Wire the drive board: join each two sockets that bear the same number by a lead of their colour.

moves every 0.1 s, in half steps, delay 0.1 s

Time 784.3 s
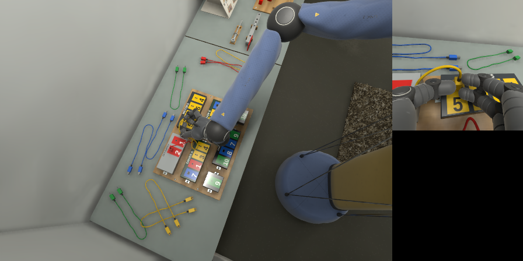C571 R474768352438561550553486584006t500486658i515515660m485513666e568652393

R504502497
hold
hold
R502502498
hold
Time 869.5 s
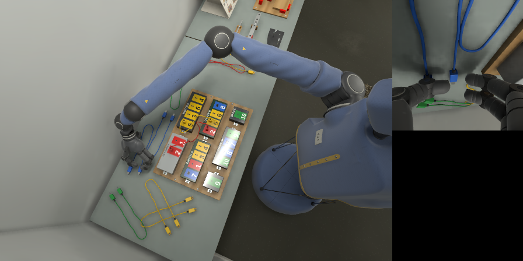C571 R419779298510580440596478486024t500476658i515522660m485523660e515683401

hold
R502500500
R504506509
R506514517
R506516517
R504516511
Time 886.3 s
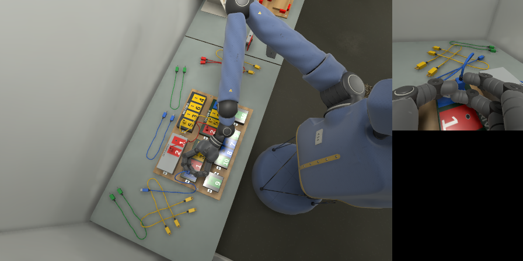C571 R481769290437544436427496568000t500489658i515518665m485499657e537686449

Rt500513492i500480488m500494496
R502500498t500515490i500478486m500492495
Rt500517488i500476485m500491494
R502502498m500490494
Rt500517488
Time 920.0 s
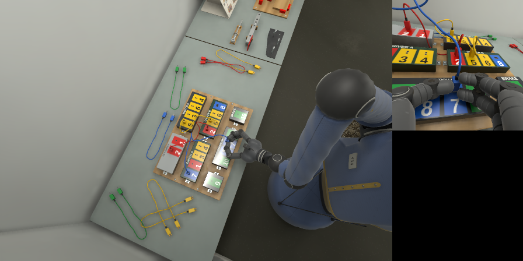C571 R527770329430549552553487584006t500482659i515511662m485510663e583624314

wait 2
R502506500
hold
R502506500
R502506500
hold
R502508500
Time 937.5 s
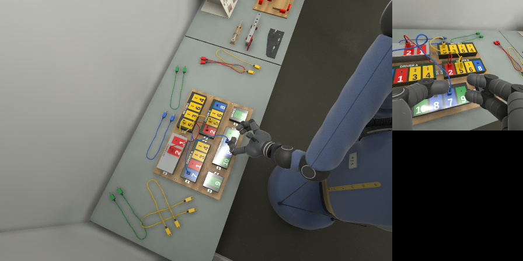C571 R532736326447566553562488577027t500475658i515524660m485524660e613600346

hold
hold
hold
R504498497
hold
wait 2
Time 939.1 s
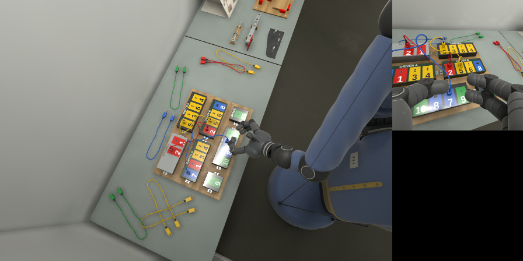C571 R532736326447566553562488577027t500475658i515524660m485524660e611598344

R504500499e478490494
Re476488493
Re476488491
Re473486489
R502498498e471486490
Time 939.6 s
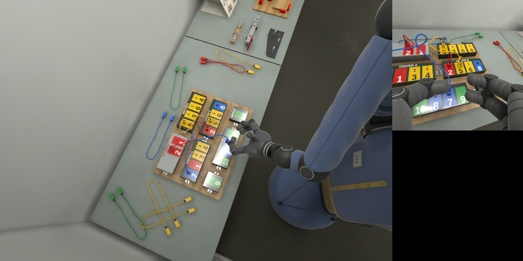C571 R532737326447566553562488577027t500475658i515524660m485524660e606595342

Re469486490
Re467486488
Re465484487
Re464484485
Re464486483
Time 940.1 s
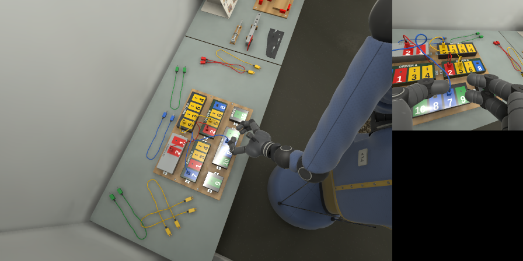C571 R532737326447566553562488577027t500475658i515524660m485524660e599590338

Re462486483
R502498498e462486483
Re462486483
Re462488483
Re462488483
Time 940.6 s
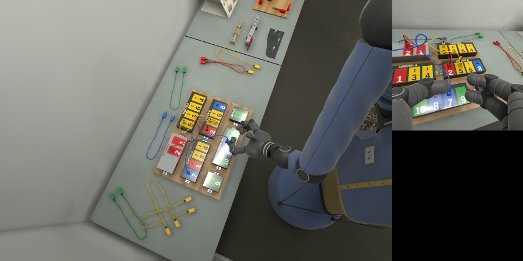C571 R532737326447566553562488577027t500475658i515524660m485524660e591586333

Re462490483
Re462490483
Re464490483
Re464492483
Re464494483
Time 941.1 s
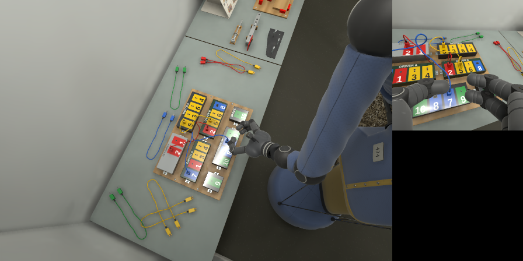C571 R532737326447566553562488577027t500475658i515524660m485524660e582582327

Re464494483
R502498498e466494482
Re468494482
Re468496484
Re469496486
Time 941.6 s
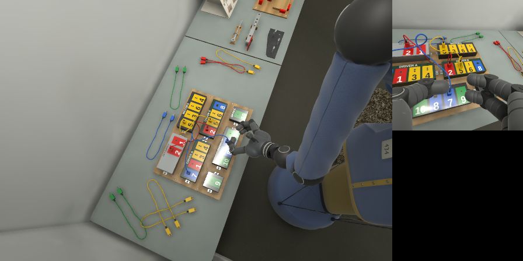C571 R532737326447566553562488577027t500475658i515524660m485524660e574580321

Re469498486
Re471498486
Re471498486
Re472498485
Re473498487
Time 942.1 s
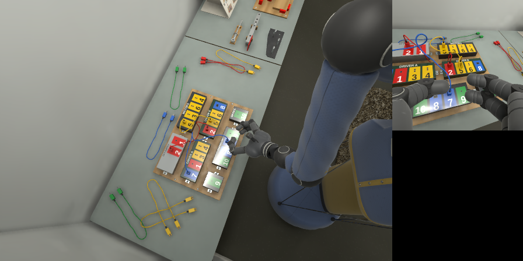C571 R532737326447566553562488577027t500475658i515524660m485524660e567579316

Re473500487
Re473500487
Re473500489
Re475500489
Re477500488
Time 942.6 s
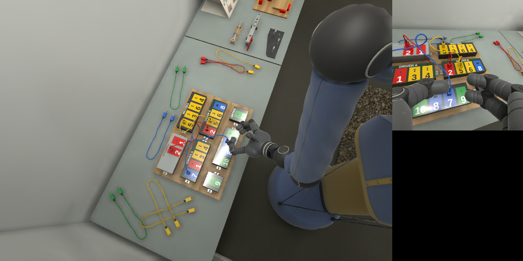C571 R532737326447566553562488577027t500475658i515524660m485524660e561578312

Re478500490
Re476502495
Re474506501
Re471508508
Re472510512
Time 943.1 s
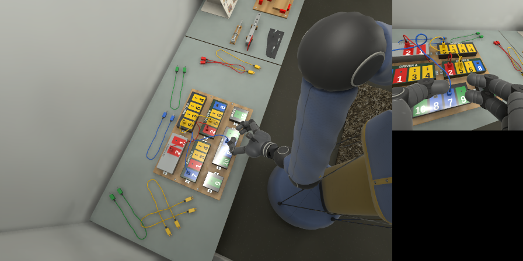C571 R532737326447566553562488577027t500475658i515524660m485524660e555578309

R502496498e474510513
Re478510513
Re480508514
Re482510514
Re484508513
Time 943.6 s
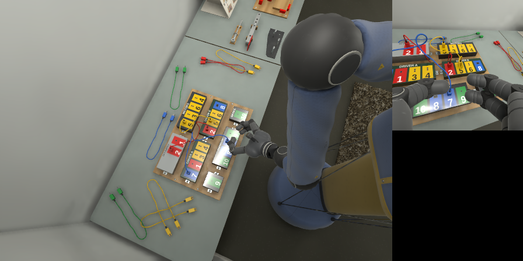C571 R532737326447566553562488577027t500475658i515524660m485524660e549580311

Re486508511
hold
Re492506510
R504496497e492506512
Re492502510
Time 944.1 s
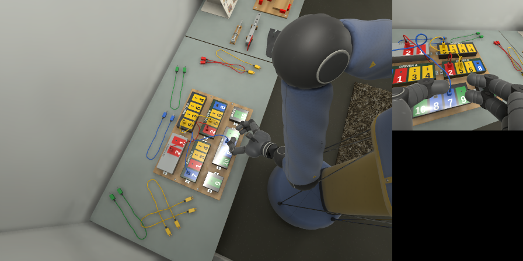C571 R532737326447566553562488577027t500475658i515524660m485524660e547582312

hold
hold
hold
hold
hold
R502498498e494506509
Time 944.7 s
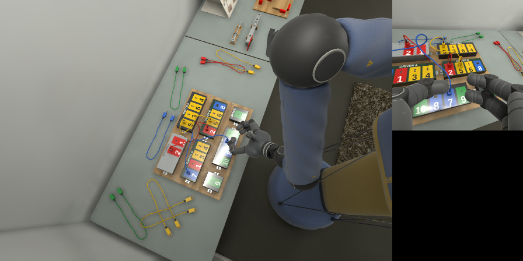C571 R532737326447566553562488577027t500475658i515524660m485524660e546582313

Re488510513
Re485512515
Re485512515
Re483514518
Re483514518
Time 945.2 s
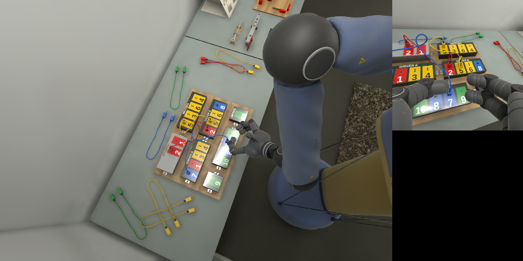C571 R532737326447566553562488577027t500475658i515524660m485524660e543584315

Re485512517
Re489510515
R504496497e492506512
Re497502505
hold
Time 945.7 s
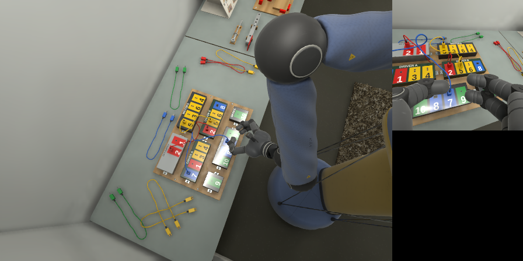C571 R532736326447566553562488577027t500475658i515524660m485524660e540586317

hold
hold
hold
R512498528498508498500
R521496561493518497500e491494584
R525496583481532498500
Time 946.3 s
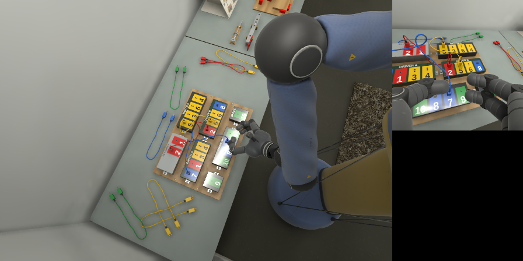C571 R533737328448566554563488576027t500475658i515524660m485524660e540586319

R525496585471544500500e502464651
R524494579468550502500e511456663
R520492567466550503500e522460667
R520494557464550505500
R517494552464550505500
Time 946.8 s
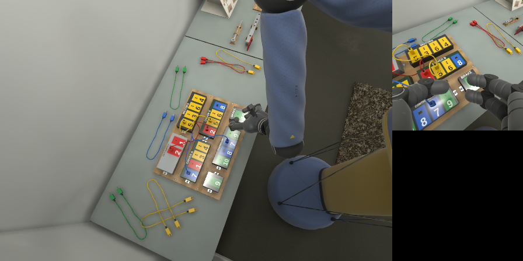C571 R538737348468579552587503549027t500475658i515524660m485524660e540578355

R516494548466548505500
R514494546466546505500
R513494544467546507500e570492661
R515496544467546507500e576498652
R515494542469548506500
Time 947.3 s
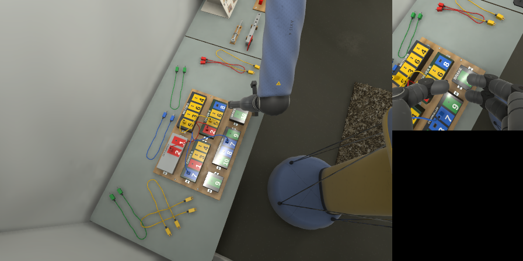C571 R542736361483592537599516505027t500475658i515524660m485524660e553573397

R515496544469548506500
R515496546469548508500
R518496549471548508500
R519496555473550508500e616526627
R520498559473552508500e625530622
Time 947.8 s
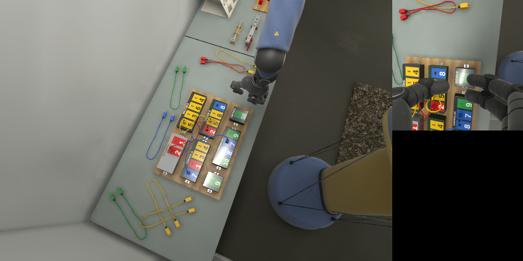C571 R546736373489598516589517458027t500475658i515524660m485524660e576576434

R521496565475554507500e631538614
R527498572478554504500e636546607
R529504580482554504500e633554593
R531508590486556501500e636558585
R533516593489556498500e629572572
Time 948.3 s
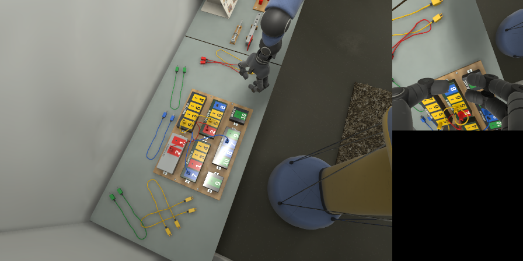C571 R551737391488599501558508419027t500475658i515524660m485524660e608585463

R531524594493554495500e623588563
R531532592494552493500e603592546
R529538590496548493500e584580532
R527542582498542492500e561560520
R525544572500534490500e544550514
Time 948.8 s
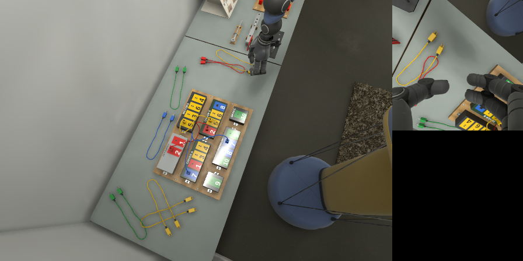C571 R558744416493600498514499401027t500475658i515524660m485524660e637605478

R520538557500526492500e524538507
R517532542503516493500
R511520526503508495500
R506510511502504498500
Re504520501
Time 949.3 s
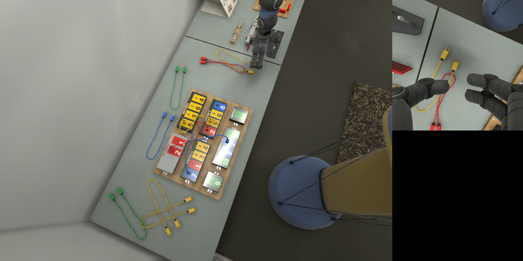C571 R563754431500600499493499400027t500475658i515524660m485524660e643613480

R502496498
Re504516501
hold
hold
hold
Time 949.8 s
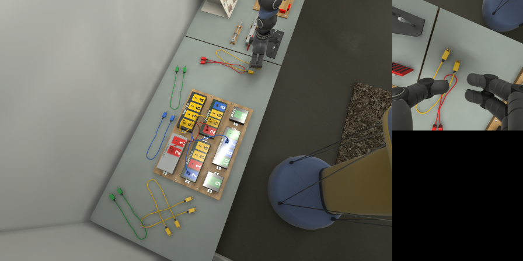C571 R563755431500600499492499400027t500475658i515524660m485524660e644614480

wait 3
R502496498
hold
hold
R502526498502502500500
R502554498502504500500
R502574500500506500500
R504576499500506500500
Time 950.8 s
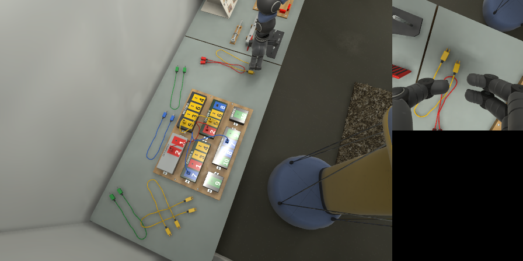C571 R563760431500600500491500400027t500475658i515524660m485524660e640616479

R506568499e478534492
R506556499500504502500e489538494
R504540499e493530495
R502528500
R502514498
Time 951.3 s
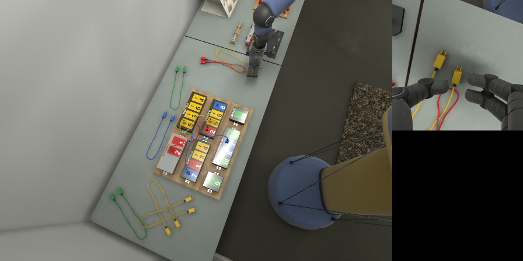C571 R563777431501600500487500401027t500475658i515524660m485524660e635623477

hold
hold
hold
R502508500500502500500
R504520499
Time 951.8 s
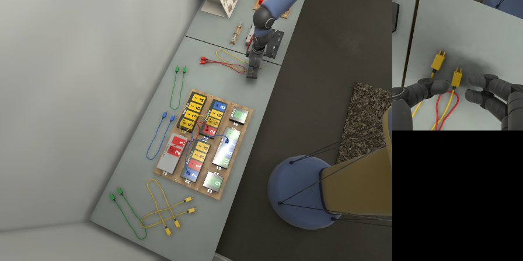C571 R563780431500600500486500401027t500475658i515524660m485524660e634624477

R504522499500502500500
R502516500
R500512500
R502508498
R503504495
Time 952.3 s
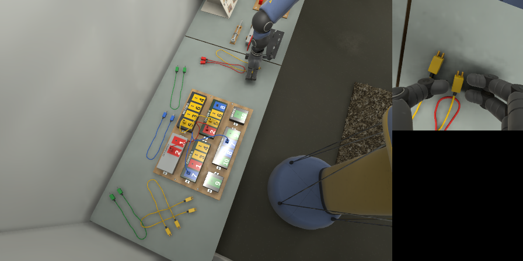C571 R563785432500600500485500401027t500475658i515524660m485524660e632626476

R503502495
R502500498
hold
hold
hold
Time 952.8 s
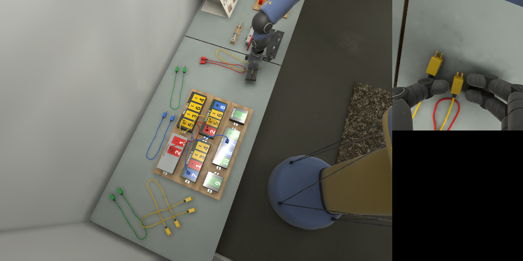C571 R563786432500600500485500401027t500475658i515524660m485524660e632627476

Rt500505500i500495500m500495500
hold
Ri500495500m500495500
Rt500503500i500495500m500495500
Ri500495500m500495500
Rt500503500i500495500m500495500
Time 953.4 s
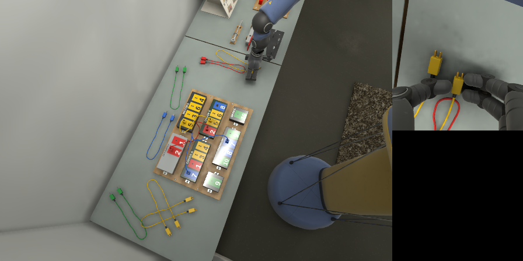C571 R563786432500600500485500401017t500479658i515519660m485518660e632627476

Rt500498500i500501500m500495500
Ri500501500m500495500
Rt500501499i500498499m500499499
Rt500505498i500495498m500498498
Rt500506498
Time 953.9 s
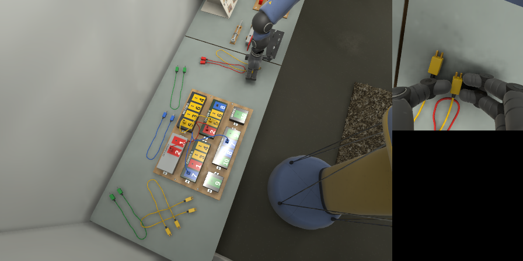C571 R563786432500600500485500401015t500478659i515518660m485513661e632627476

Ri500496498
hold
Ri500496498m500497498
Rt500505498
hold
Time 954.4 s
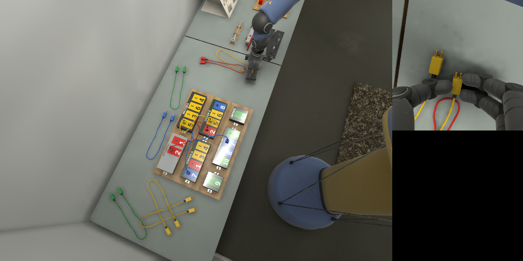C571 R563786432500600500485500401012t500480658i515516660m485514660e632627476

Ri500495498
hold
R502494498
R502490498
R502484498
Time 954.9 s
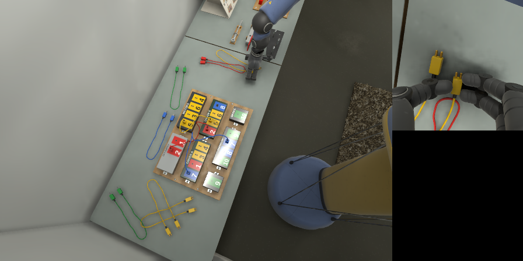C571 R563786432500600500485500401012t500481658i515516660m485513660e632627476

R502480498
R502478498
R502478498
R502484498
hold
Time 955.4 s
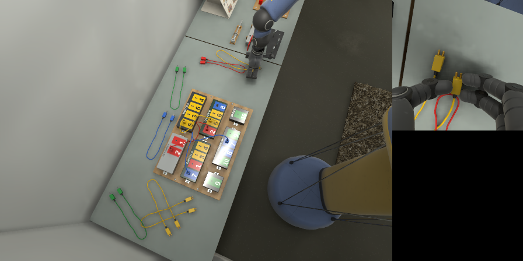C571 R563782431500600500485500401012t500481658i515516660m485514660e634625477

hold
hold
R485496507500504500500
R466496515500508500500
R453498522500510500500e465500489
R451500522500512500500
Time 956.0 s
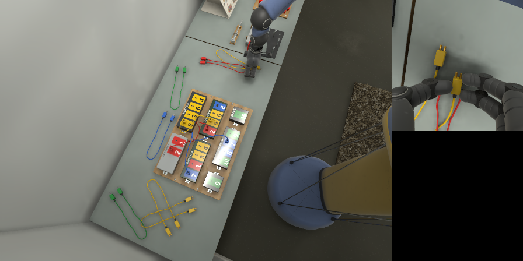C571 R560781433500600500482500402012t500481658i515516660m485514660e632625476

R451500522502514500500
R457502521502512500500
R466504515500510502500
R476504511500506502500
R489500504
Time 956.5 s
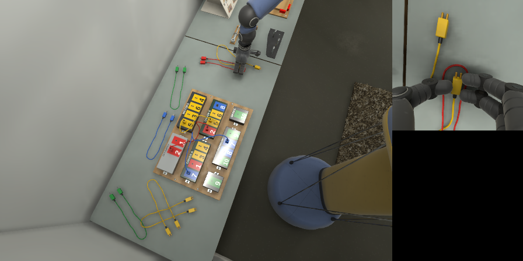C571 R548783439501600500472500404012t500481658i515516660m485514660e624626473

hold
R502498498
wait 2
R502496498
R504498499
R506504501
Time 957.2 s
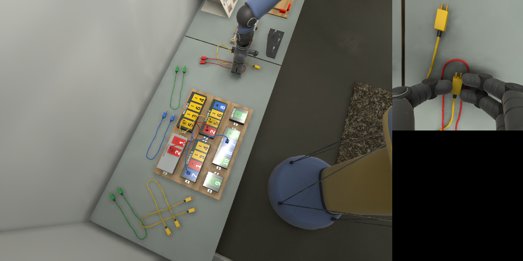C571 R546783440500600500471500404012t500481658i515516660m485514660e623627473

R507506503
R504506501
R502504500
R502502500
R502500500
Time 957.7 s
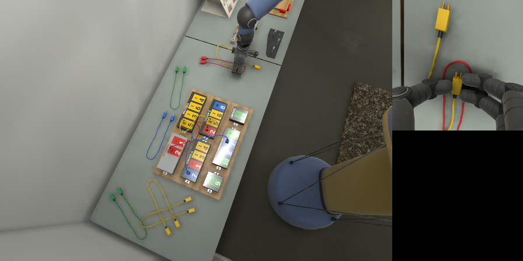C571 R547785440500600500471500404012t500481658i515516660m485514660e623628472

hold
R502496498
hold
hold
Rt500504498i500496499m500497499
Rt500501499i500500499m500502499
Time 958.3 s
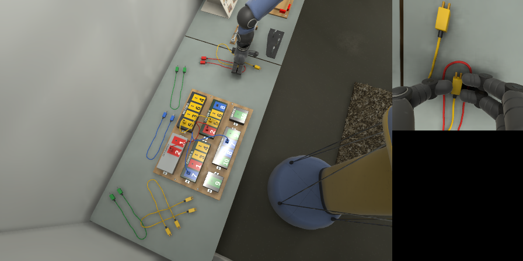C571 R547786440500600500471500404012t500481658i515516660m485514660e623628472

Rt500498500i500504500m500506500
Rt500497500i500505500m500507500
Rt500497501i500505500m500507501
Ri500503500m500504500
Ri500501500
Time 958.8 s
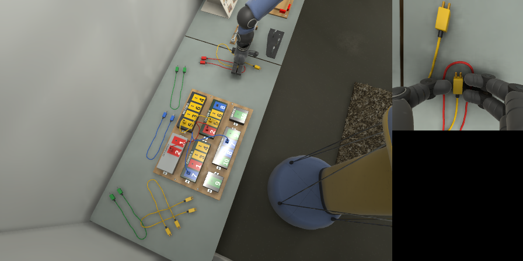C571 R547786440500600500471500404021t500478659i515521660m485521660e623628472

hold
hold
Rm500499501
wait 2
R498480498
R490462500t500500499
R464450505e483482495
R439448510500498500500e463482487
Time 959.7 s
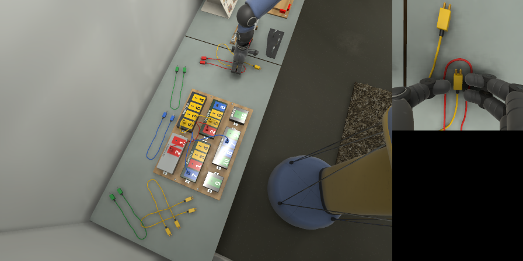C571 R545782441500600500471500404022t500477659i515522660m485521660e624626473

R409456514500496500500e436490474
R398470519502496498500
R389480518502494498500t500500501
R390486520500494500500
R396490519500494502500e414510450
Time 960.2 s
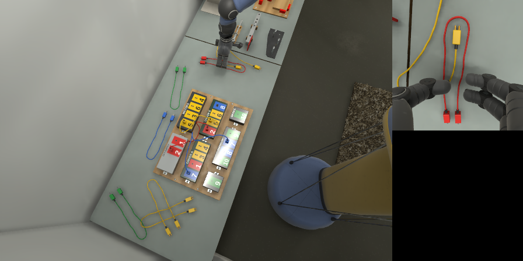C571 R522774445501600500475500403022t500477658i515521660m485521660e609624466

R398490519e411510445
R413490514502498502500
R433492512502498502500
R462494506
R490496502
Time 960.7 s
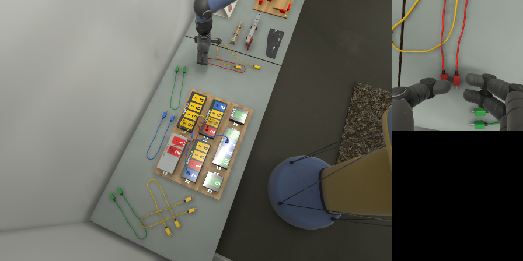C571 R498772449501600499478500402022t500477659i515521660m485521660e590626454

hold
hold
R507502505498498519500t500499500i500501500m500502500e541500528
R512508510495496538500
R522510516492496551500
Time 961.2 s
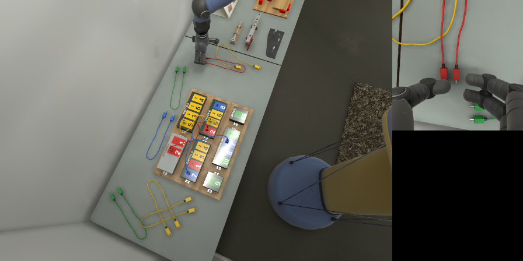C571 R496773449496600499479498402022t500477659i515522660m485521661e592625455

R519506512492494559500e641520573
R519506514492494561500e635524560
R517508511492496563500e617532545
R515510511491496557500
R516512517493496544500
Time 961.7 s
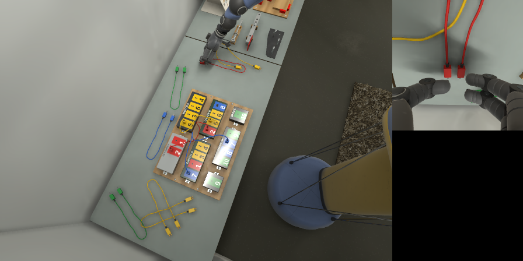C571 R498776453451587491488483402024t500476659i515522660m485523661e624629473

R516512519496498529500
R511506514499500516500
R505500505500500508500
hold
hold
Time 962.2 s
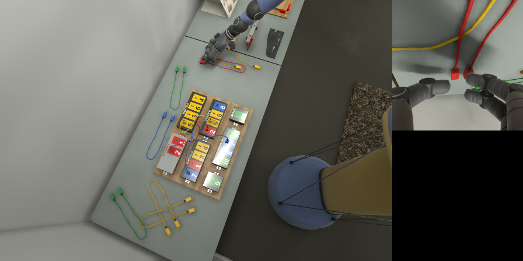C571 R501779457434574488493478403024t500476659i515522660m485523661e634634476

R505502495
R509512492
R509516494
R507516496
R506512499
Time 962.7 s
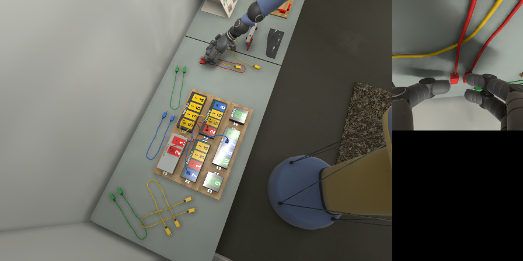C571 R502781456433573488494478403024t500476659i515522660m485523661e634635475

R504508497
R498500498
R492498500
R490496500
R490496500
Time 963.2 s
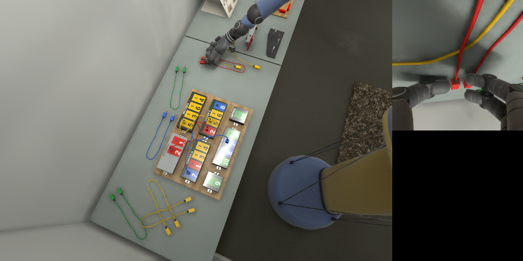C571 R501784456433573487494478403024t500476659i515522660m485523661e632637474

R490496500
R492496500
R500498498
R505498497
R507498496
